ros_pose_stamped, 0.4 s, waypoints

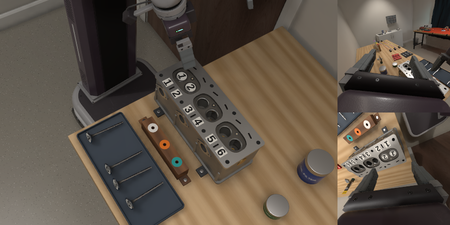R 320 -66 212, 18 20 -96, -92 37 -10, 94. L 406 97 354, 83 -56 -7, -55 -77 -32, 94. Camera 726 -488 927, -35 35 -87, 62 78 7
right_pose: {position: {x: 0.3198, y: -0.0660, z: 0.2123}, orientation: {x: -0.559, y: 0.817, z: 0.032, w: 0.134}}
right_gripper: {position: 0.0939}
left_pose: {position: {x: 0.4062, y: 0.0972, z: 0.3544}, orientation: {x: 0.656, y: -0.325, z: 0.675, w: 0.089}}
left_gripper: {position: 0.0940}

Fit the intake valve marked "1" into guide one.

right_pose: {position: {x: 0.3117, y: -0.0698, z: 0.2343}, orientation: {x: -0.556, y: 0.818, z: 0.012, w: 0.143}}
right_gripper: {position: 0.0940}
left_pose: {position: {x: 0.4073, y: 0.0968, z: 0.3540}, orientation: {x: 0.656, y: -0.326, z: 0.675, w: 0.089}}
